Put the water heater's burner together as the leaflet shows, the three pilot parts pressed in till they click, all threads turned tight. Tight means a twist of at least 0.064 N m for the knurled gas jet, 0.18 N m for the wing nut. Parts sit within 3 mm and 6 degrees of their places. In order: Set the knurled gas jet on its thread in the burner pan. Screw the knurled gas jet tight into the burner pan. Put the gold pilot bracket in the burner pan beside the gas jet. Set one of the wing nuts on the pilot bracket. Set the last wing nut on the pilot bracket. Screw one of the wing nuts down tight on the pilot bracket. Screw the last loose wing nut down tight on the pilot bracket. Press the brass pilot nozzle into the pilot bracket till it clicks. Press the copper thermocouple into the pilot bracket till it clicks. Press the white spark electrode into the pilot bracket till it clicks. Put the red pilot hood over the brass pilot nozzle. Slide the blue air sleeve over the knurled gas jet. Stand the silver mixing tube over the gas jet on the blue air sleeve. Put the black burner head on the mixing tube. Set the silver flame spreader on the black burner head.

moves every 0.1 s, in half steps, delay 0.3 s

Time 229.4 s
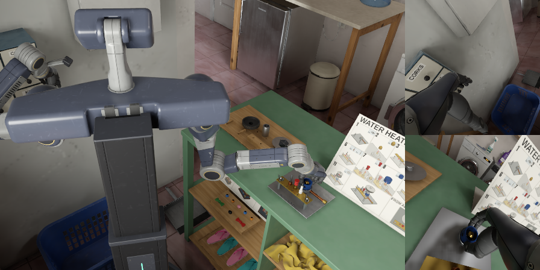C540 R608766499499600504588499547036t515521624i524571626m506571625r490543556l478542551e516740494 L372693536500600500517500401096t515512623i521394624m504394625r487393622l472398604e324680466

R502498498i500507500m500506500r500499502
Ri500504500r500498506l501498505
Rr500499504l501499504
Rl501499506
R500494498r500498503
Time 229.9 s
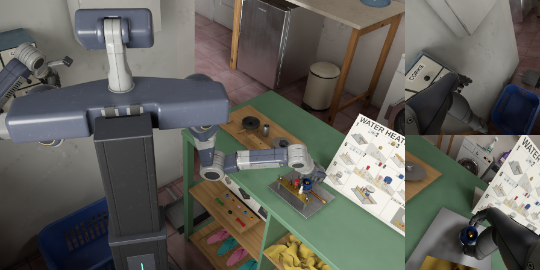C540 R608767499499600504588499547049t515515624i524579626m506578625r490542557l478541552e516740494 L372693536500600500517500401096t515512623i521394624m504394625r487393622l472398604e323680466

R500480498r500498504l500499504
R499462504l500500502e511494516
R493448519
R485442543500498500500t500501500i500499500r500501502
R475452569t500506500i500497500m500498500r500501501
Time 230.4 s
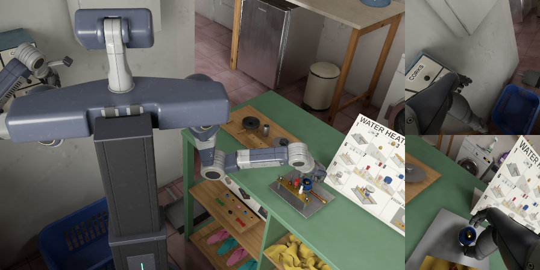C540 R608762499499600504588499547050t515514624i524579626m506579625r491539564l478539559e517739495 L372693536500600500517500401096t515512623i521394624m504394625r487393622l472398604e323680466

R470464588500498500500t500501500i500499500m500499500
R466476597498496500500t500505499i500497499m500497499
R466484599t500501500i500498500m500498500
R466490601500496500500t500503500m500499500
R464492601500496500500t500507500i499496500m500497500r500501498l500500498
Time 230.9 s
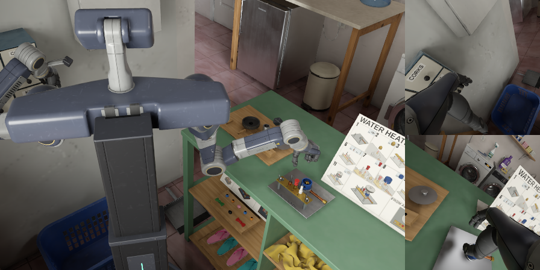C540 R601751519499600503587499549045t515517624i524577626m506578625r491540566l479539559e514739499 L372693536500600500517500401096t515512623i521394624m504394625r487393622l472398604e324680466

R464496599498496498500t500499500i500499500m500499500r500500501l501500500
R466500599498496498500t500498500l500500501
R466502601500496500500i500502500
R464502601500496500500
R464506599500496500500
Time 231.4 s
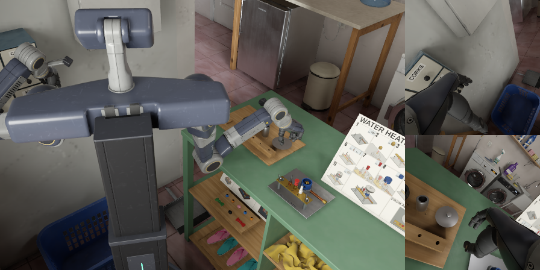C540 R591750547500600501585500552040t515520624i524574625m506575625r491540566l479539559e510738503 L371693536500600500517500401096t515512623i521394624m504394625r487393622l472398604e324680466

R467510595500496500500
R472510584500498498500
R477510567
R483512545
R490510526500498500500
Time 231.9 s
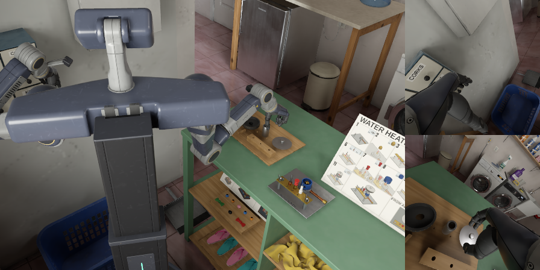C540 R582752573500600500584500555042t515518624i523575625m506575625r491540566l478539560e509734511 L371693536500600500517500401096t515512623i521394624m504394625r487393622l472398604e323680466

R496504511
hold
hold
R499518496
R499536496
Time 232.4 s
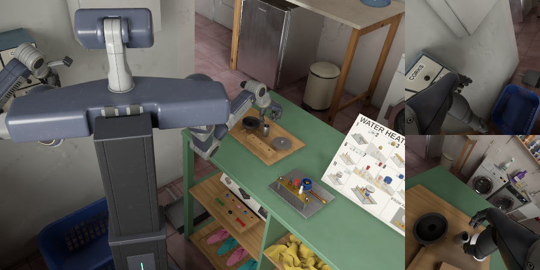C540 R579754581500600500583500555042t515518624i523575625m506575625r491540566l478539560e509733514 L372693536500600500517500401096t515512623i521394624m504394625r487393622l472398604e323680466

R499544496
R499544496
R500534498
R500522498
hold
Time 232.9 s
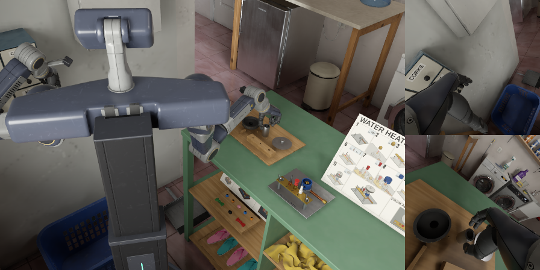C540 R579763580500600500583500555042t515518624i523575625m506575625r491540566l478539560e508735511 L371693536500600500517500401096t515512623i521394624m504394625r487393622l472398604e323680466

hold
Rt500504500i500496500m500496500
R502500498t500505500i500495500
Rt500505500i500495500m500496500
Rt500504500i500495500m500496500
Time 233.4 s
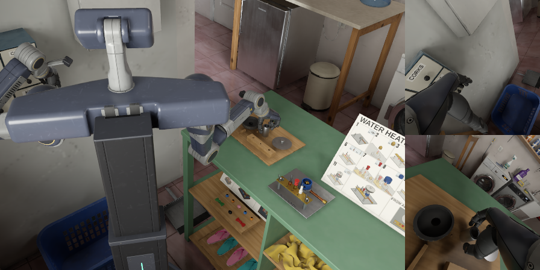C540 R579766580500600500583500555041t515519624i523575625m506575625r491540566l478539560e507736510 L371693536500600500517500401096t515512623i521394624m504394625r487393622l472398604e323680466

R500498498t500504500i500495500m500496500
Rt500504500i500495500m500496500
Rt500504500i500495500m500496500
Rt500499500i500499500m500496500
Rm500495501
